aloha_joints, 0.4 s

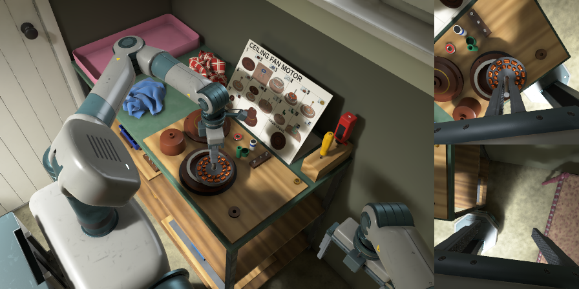R joints -29 125 35 127 -65 73 -127, 448 -336 245, 0 0 -100, 0 -100 0, 128. L joints 92 45 -87 129 -86 93 -126, 468 187 150, 0 0 -100, -50 -86 0, 13. Torso joints 661. Base. Camera 28 -390 1075, 40 51 -76, 79 -62 0
[1.610, 0.786, -1.511, 2.249, -1.495, 1.617, -2.205, 0.10, -0.514, 2.186, 0.618, 2.222, -1.133, 1.267, -2.217, 1.00, 0.661, 0.000, 0.000, 0.000]

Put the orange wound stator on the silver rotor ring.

[1.588, 0.899, -1.519, 2.238, -1.524, 1.614, -2.327, 0.00, -0.515, 2.185, 0.617, 2.223, -1.135, 1.265, -2.216, 1.00, 0.662, 0.000, 0.000, 0.000]
